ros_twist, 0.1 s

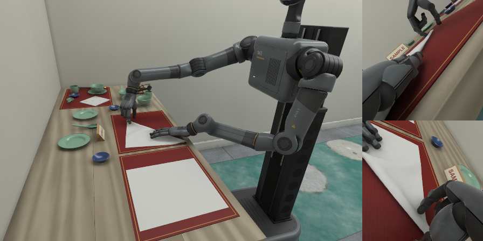R 709 -286 802, -4 -5 -100, 55 83 -7, 29, tips 17 15 123, 26 77 125, 6 44 75, -13 40 67. L 533 -83 738, 31 -14 -94, -86 37 -34, 29, tips 58 -103 74, 33 -143 96, 6 -154 100, -22 -144 97. Base. Camera 760 849 1319, -26 -87 -42, -96 26 5

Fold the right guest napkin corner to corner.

right_twist: {linear: {x: -0.069, y: -0.027, z: 0.001}, angular: {x: -0.01, y: -0.01, z: -0.18}}
right_gripper: {position: 0.029}
right_thumb: {thumb_x: 0.000, thumb_y: 0.000, thumb_z: 0.000}
right_index: {index_x: 0.000, index_y: 0.000, index_z: 0.000}
right_middle: {middle_x: 0.000, middle_y: 0.000, middle_z: 0.000}
right_ring: {ring_x: 0.000, ring_y: 0.000, ring_z: 0.000}
left_twist: {linear: {x: -0.025, y: 0.017, z: -0.006}, angular: {x: -0.01, y: -0.03, z: -0.19}}
left_gripper: {position: 0.028}
left_thumb: {thumb_x: 0.000, thumb_y: 0.000, thumb_z: 0.000}
left_index: {index_x: 0.000, index_y: 0.000, index_z: 0.000}
left_middle: {middle_x: 0.000, middle_y: 0.000, middle_z: 0.000}
left_ring: {ring_x: 0.000, ring_y: 0.000, ring_z: 0.000}
cmd_vel: {linear: {x: 0.000, y: 0.000}, angular: {z: 0.00}}
